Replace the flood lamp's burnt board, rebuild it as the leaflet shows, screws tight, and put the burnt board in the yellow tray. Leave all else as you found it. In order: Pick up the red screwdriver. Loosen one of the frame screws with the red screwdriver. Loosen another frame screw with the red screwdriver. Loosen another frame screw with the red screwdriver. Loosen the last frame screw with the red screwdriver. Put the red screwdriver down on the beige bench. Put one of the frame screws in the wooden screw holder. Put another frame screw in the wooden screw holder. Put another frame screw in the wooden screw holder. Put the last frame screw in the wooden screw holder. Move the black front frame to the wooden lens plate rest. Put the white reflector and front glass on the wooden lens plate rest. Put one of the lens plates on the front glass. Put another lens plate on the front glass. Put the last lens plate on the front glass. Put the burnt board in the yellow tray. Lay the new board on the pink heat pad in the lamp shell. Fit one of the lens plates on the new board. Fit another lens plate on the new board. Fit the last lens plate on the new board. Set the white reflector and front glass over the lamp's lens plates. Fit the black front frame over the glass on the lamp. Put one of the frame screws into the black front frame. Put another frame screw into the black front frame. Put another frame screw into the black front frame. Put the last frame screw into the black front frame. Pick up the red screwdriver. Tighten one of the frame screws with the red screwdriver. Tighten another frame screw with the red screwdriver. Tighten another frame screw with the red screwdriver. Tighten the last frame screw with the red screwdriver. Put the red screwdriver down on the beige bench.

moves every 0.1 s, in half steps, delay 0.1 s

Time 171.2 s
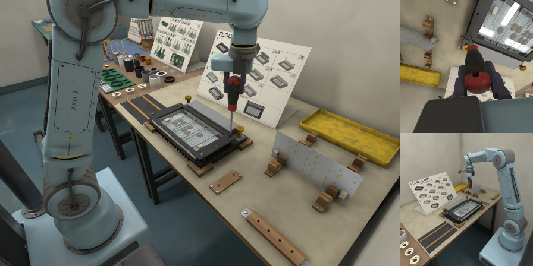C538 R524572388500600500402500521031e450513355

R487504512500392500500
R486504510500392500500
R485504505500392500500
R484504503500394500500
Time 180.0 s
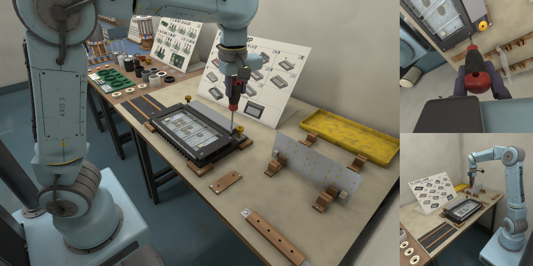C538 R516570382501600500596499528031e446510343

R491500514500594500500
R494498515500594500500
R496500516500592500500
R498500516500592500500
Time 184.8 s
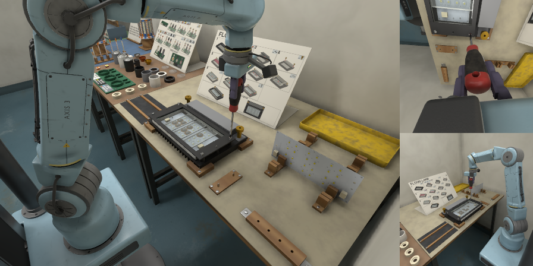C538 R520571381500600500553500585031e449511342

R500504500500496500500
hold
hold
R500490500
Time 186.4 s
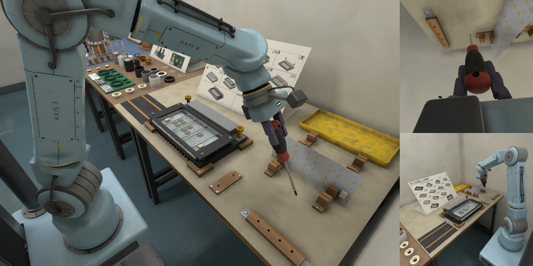C538 R540582341540583461570500572031e447510339

R532550437478508479500
R516542463486506486500
R502538488
R490540509496500499500
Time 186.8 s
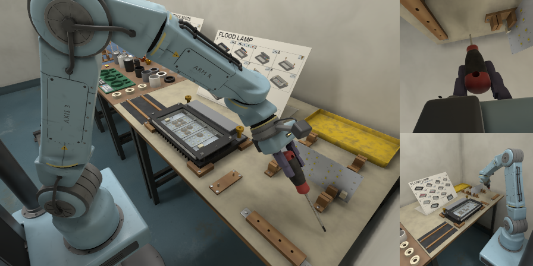C538 R546592330547571448574499567031e454513338

R479544522498500499500
R474550529
R478554526
R481556523
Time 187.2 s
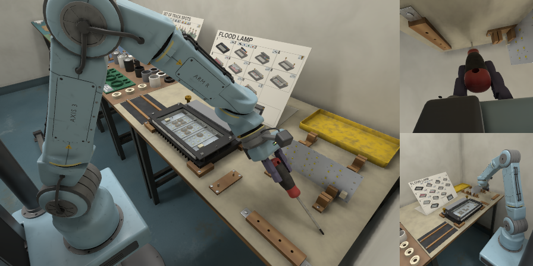C538 R542601334549570447574499567032e457514341

R484558520
R486558516
R489558513
R493548508
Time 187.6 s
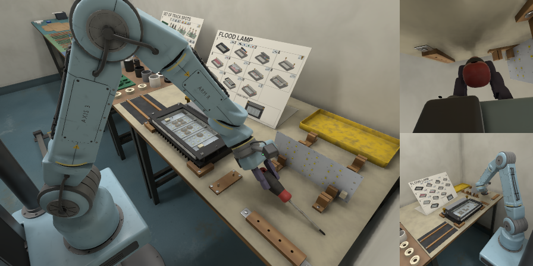C538 R538614338548570447574499567032e463517344

R494538504
R497528503
R497520501
R500512500
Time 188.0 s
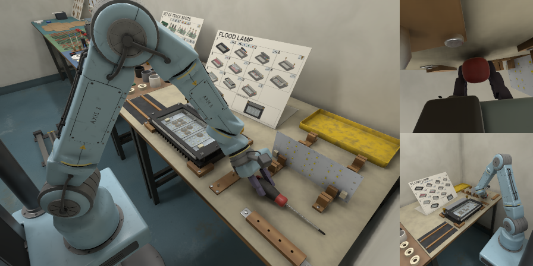C538 R537621339548570447574500567032e468520346

R500508500501500503510
R500506500501500503509
hold
hold
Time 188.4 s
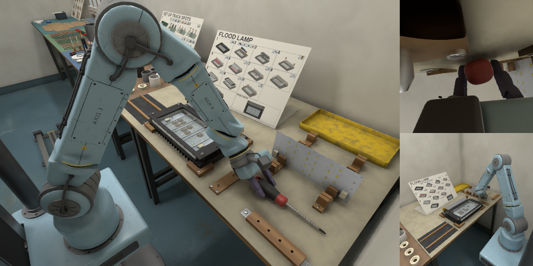C538 R537622339548570447574500567041e469521346

R500500500
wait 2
R494494500
R488488504
R484474509e477486492
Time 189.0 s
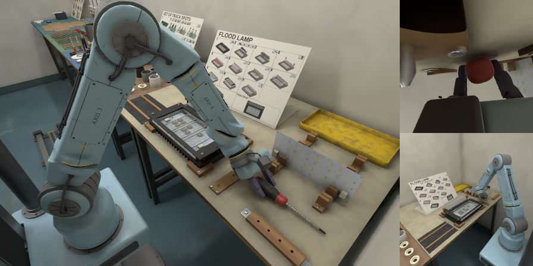C538 R537622339548570448574500567041e468520346

R484464515500502500500
R484460515501508503500
R485464518503514503475
R471470526507530505500
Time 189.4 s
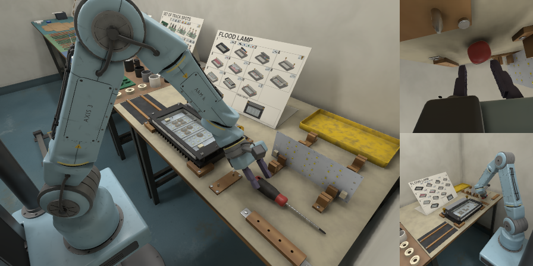C538 R533615342546571447576500565041e462517345

R451474542511546506500
R433478561514564507500
R422480574519576507500
R415484582522582504500
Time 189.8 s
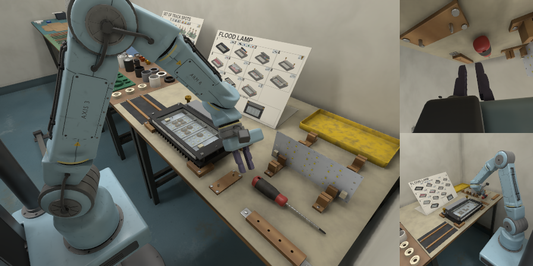C538 R523609351525577441593499537016e459516348

R414486583523586502500
R414486588524586498500
R416488589523586496500
R417490587520586492500
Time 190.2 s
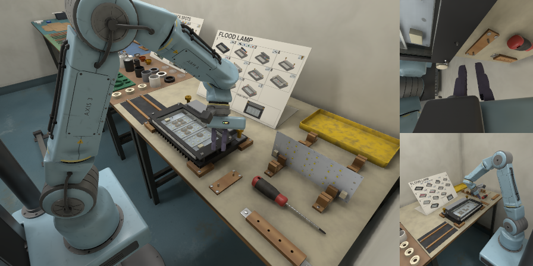C538 R504605369489587452597499475016e457515352

R421492588519588488500
R420492590516588485500
R423492589514586484500
R428494585511582483500
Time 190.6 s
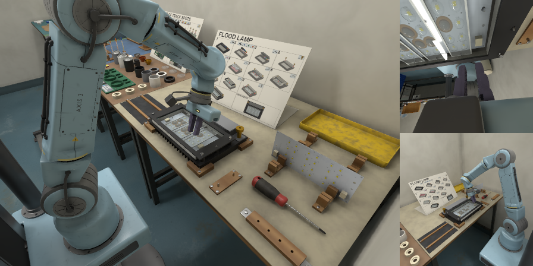C538 R487603388474594478562499422016e449512353

R434494576507578481500
R441496568504570482500
R445498563502564484500
R450500560502562484500
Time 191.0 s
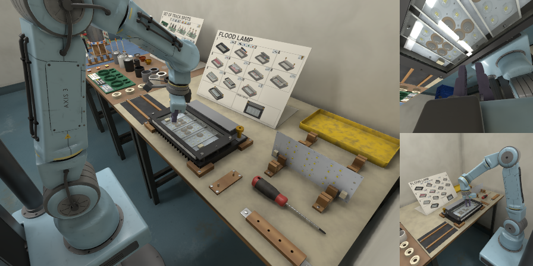C538 R472602405480598497509499400016e438509353

R451502557499558485500
R453502553497556486500
R455502552497554486500
R457506546496548488500
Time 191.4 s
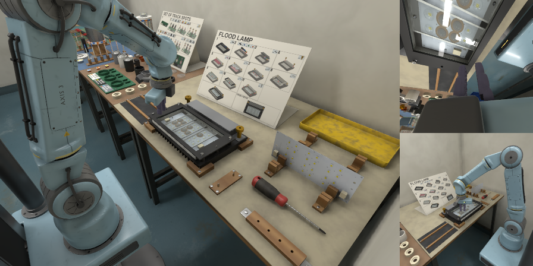C538 R461602417492600502465499406016e433509355

R464510540495544490500
R475514527496530494500
R487516512499514497500
R496512505500506500500
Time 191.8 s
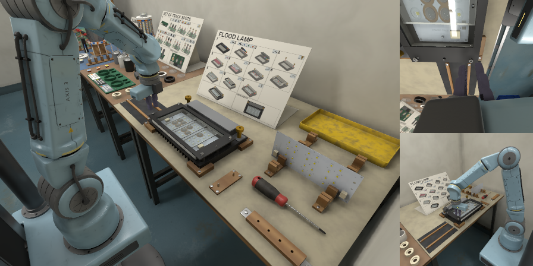C538 R453604426500600500438500421016e432510360

hold
hold
hold
R496510499
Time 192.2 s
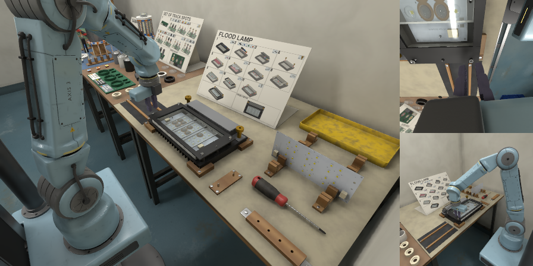C538 R453605426500600500436500423016e432510361

R494520498e511502504
R494522498
R499520497
R497516497
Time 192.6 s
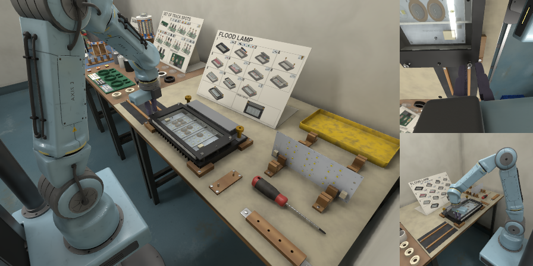C538 R452609426500600500436500423016e434510362

R499512497
hold
hold
R500500500500500500484
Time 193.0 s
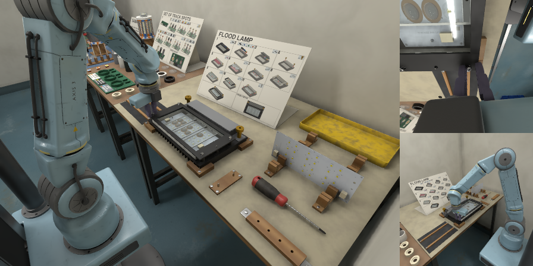C538 R451611425500600500436500423016e434511363

hold
hold
hold
hold
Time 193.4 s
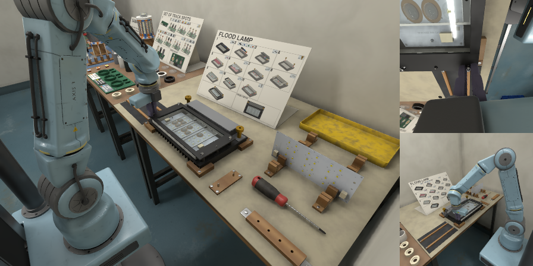C538 R451611425500600500436500423008e434511363

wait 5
R499500502
hold
hold
R501496503
R501494503
hold
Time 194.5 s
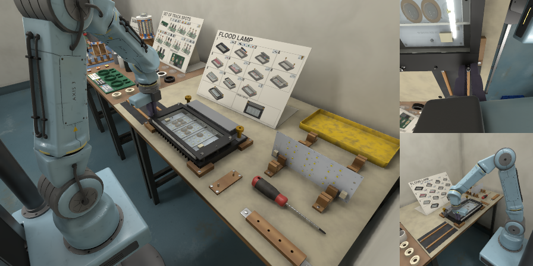C538 R451611425500600500436500423008e434511363

hold
hold
R499486502
R500474500
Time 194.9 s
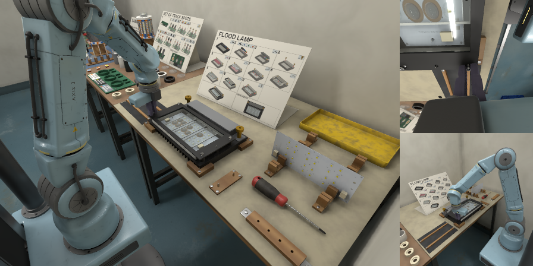C538 R451610425500600500436500423008e434511363

R503468497
R510470489
R524476470
R538484450
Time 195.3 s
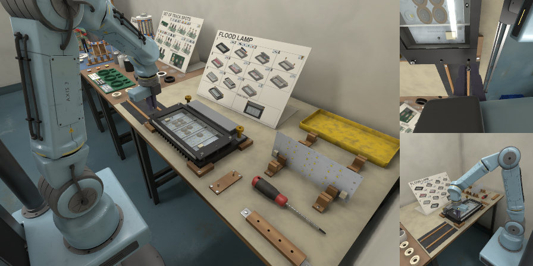C538 R453604424500600500436500423008e432509359

R554490428
R563494415
R570496408
R569498410
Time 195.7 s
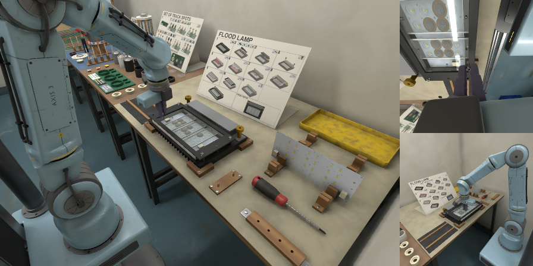C538 R465602407500600501436500423008e429507351

R569500406
R569500404
R571502407
R570502408498500499500
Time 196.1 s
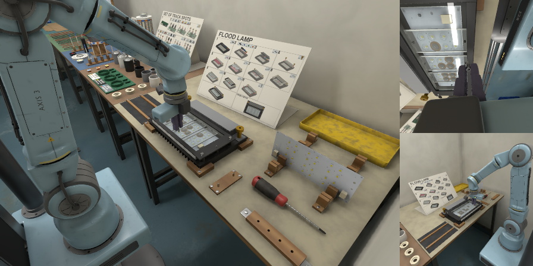C538 R481602387500600501436500423008e427506345

R570502408
R571504407
R570506408
R570506408
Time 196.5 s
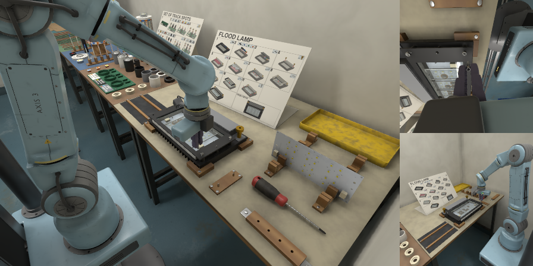C538 R496602367500600500436500423008e432507343

R571506407
R571508407
R570508408
R572508409
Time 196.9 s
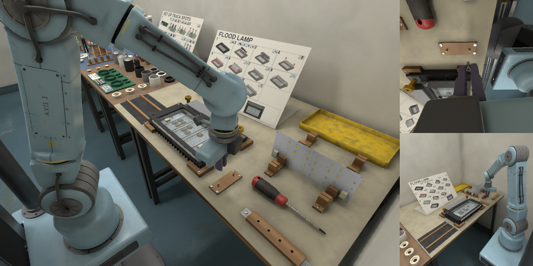C538 R512604347500600500436500423008e442509341

R570510408
R568512408
R571512407
R569512410
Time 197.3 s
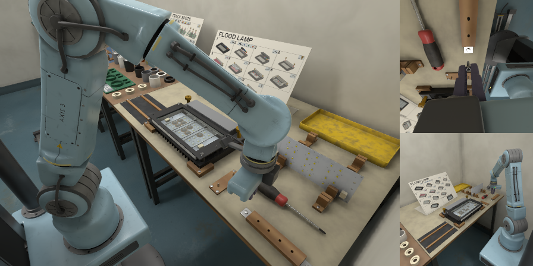C538 R527606326500600500436500423008e456514338

R565516415
R559518421e559536462
R545520440e547532466
R529520462e532524478
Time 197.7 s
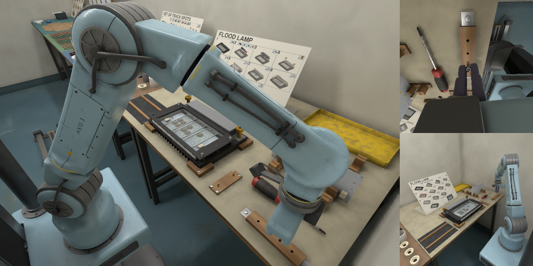C538 R541609308500600501436500423008e471521330

R515524482
R507524494
R500514500
hold
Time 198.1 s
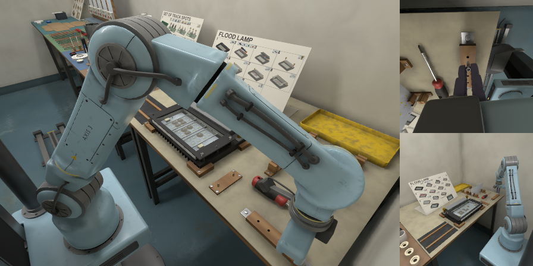C538 R544614305500600500436501423008e476525327

hold
R500500500
R500502500
R500512500
R502520501
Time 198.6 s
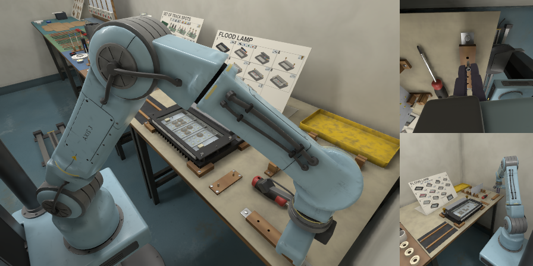C538 R544615305500600500436501423008e476525327

R502520501
R500514500
R499508502
hold
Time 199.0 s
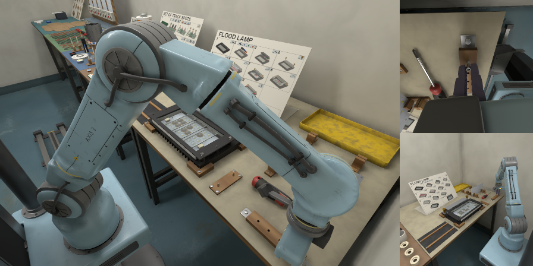C538 R544618305500600500436501423008e478527327

R500500500
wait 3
R500506500
R500512500
hold
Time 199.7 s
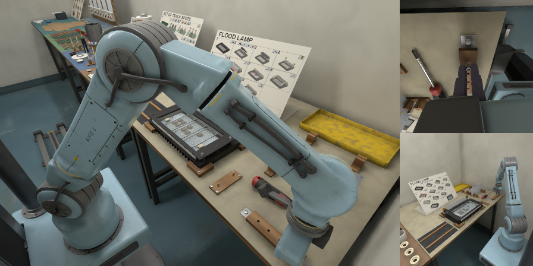C538 R544619305500600500436501423008e478527327

R500502500500500500510
R500500500500500500507
hold
hold
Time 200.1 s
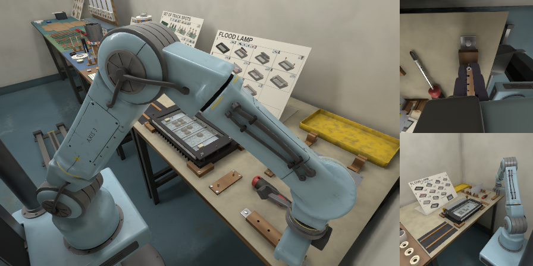C538 R544620305500600500436501423015e478527327

hold
hold
R499492502
R500482506
R494476517
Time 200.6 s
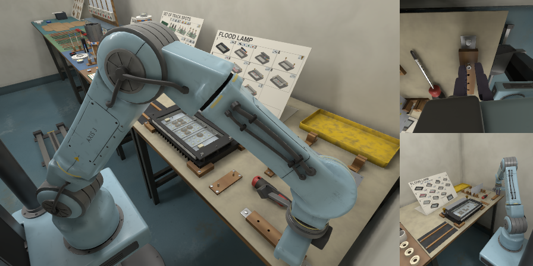C538 R544619305500600500436501423015e478527327

R486476533
R472476560
R461476582
R451478597
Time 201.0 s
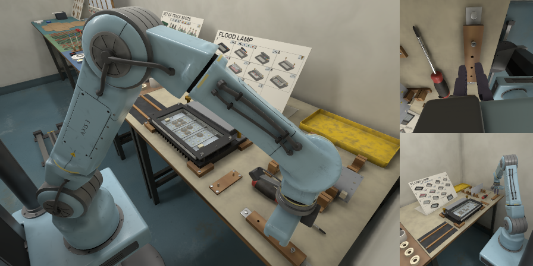C538 R540614315500600500436501423015e473523331

R449480603
R449484605
R448484607
R449486605
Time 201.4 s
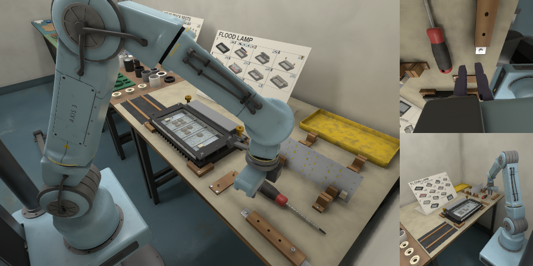C538 R528610338501600500436500423015e461516340

R449486605
R448486607
R449488605
R449490605
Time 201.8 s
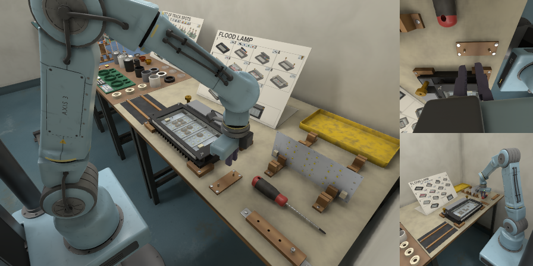C538 R517607361500600500436500423015e451512346

R448490607
R448490607
R448490607
R449490605
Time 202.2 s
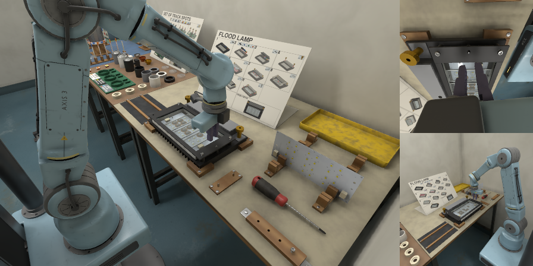C538 R505605384500600500436500423015e444511352

R448492607
R448494607
R448494607
R447496604e504510536
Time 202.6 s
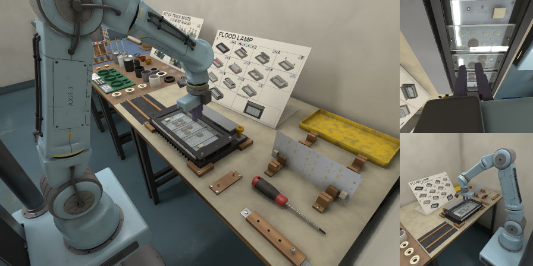C538 R493603407500600500436500423015e442511358

R449498605
R448500607
R448502602
R455504588
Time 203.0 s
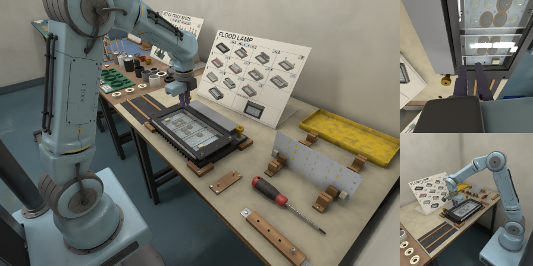C538 R481602430500600500436500423015e442514368

R465510572
R479514546
R491514520
R496510505
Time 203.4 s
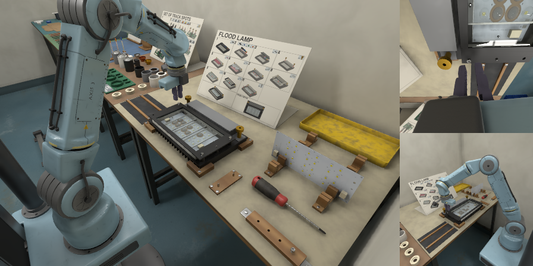C538 R475604443500600500436500423015e443518378

hold
R500500500
hold
R500502500
R500510500
R500520500
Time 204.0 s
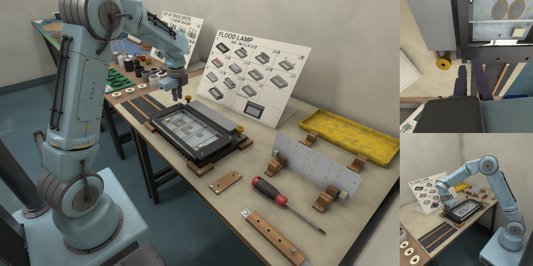C538 R475605444500600500436500423015e443519378

R500524500
R500522500
R498516499
R498510499
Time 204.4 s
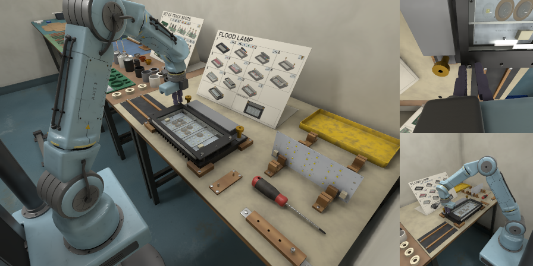C538 R474610444500600500436500423015e444520380

hold
R501502498
R501502498500500500493
R500502500500500500493
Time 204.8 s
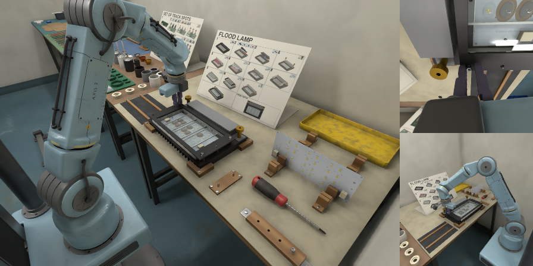C538 R474611444500600500436500423015e444520380

R500502500501500498487
hold
hold
hold
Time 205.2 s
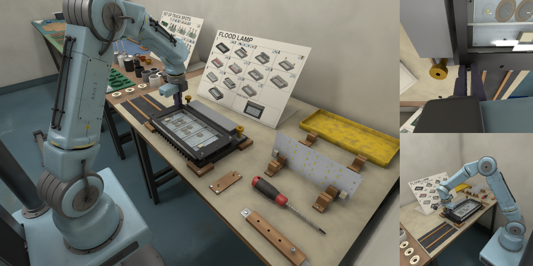C538 R474611443500600500436501423008e444520380

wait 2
R502500501
R502498501
R502494501
hold
R502496501
hold
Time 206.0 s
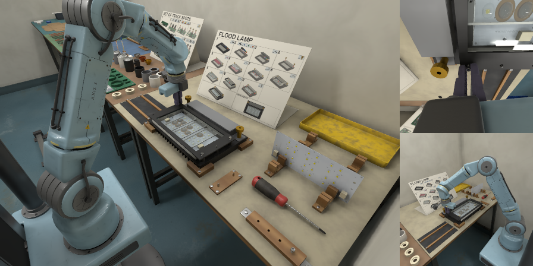C538 R474610444500600500436501423008e444519380

hold
R500500500
R500498500
R500486500
R501474498
R506470489
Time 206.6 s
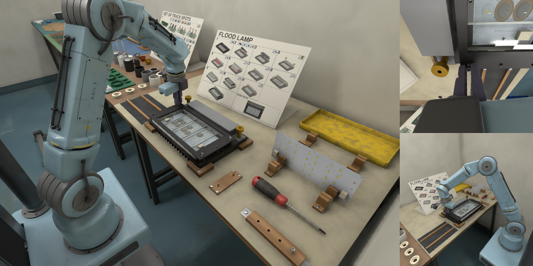C538 R474609444500600500436501423008e443519379

R513472475
R525478450
R535484423
R546488404499500502500
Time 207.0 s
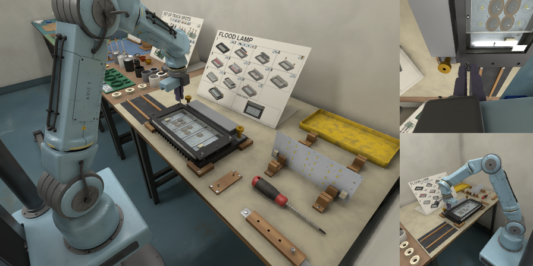C538 R477603438501600501436501423008e442516374

R551492397
R551496395
R553498392
R552500393
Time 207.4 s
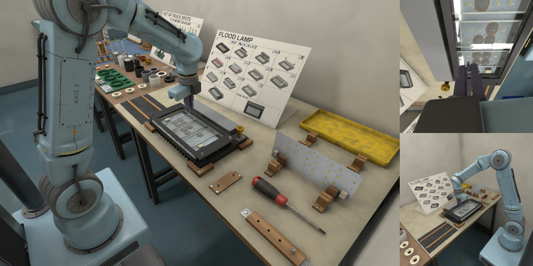C538 R488601416500600501437501423008e441512362

R551500395
R553502392
R551504391
R549504395
